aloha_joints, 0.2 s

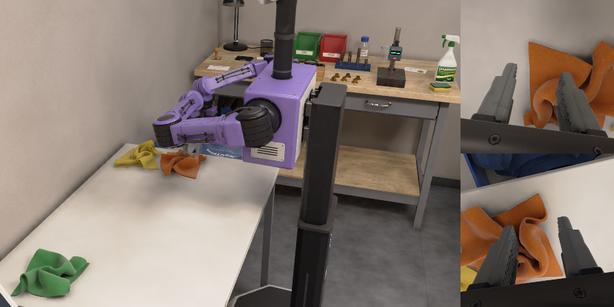R joints 70 71 95 119 -73 -97 -12, 424 -286 266, 0 -1 -100, -100 -1 0, 44. L joints 77 0 87 84 -71 -103 28, 412 -111 266, 0 0 -100, 100 1 0, 44. Torso joints 815. Base. Camera -253 1504 1159, 27 -85 -46, -95 -31 2
[1.338, 0.007, 1.519, 1.470, -1.234, -1.804, 0.480, 0.47, 1.218, 1.246, 1.656, 2.080, -1.281, -1.695, -0.215, 0.47, 0.815, 0.000, 0.000, 0.000]

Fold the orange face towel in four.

[1.329, 0.003, 1.516, 1.460, -1.245, -1.798, 0.463, 0.44, 1.201, 1.257, 1.662, 2.063, -1.278, -1.648, -0.288, 0.44, 0.815, 0.000, 0.000, 0.000]
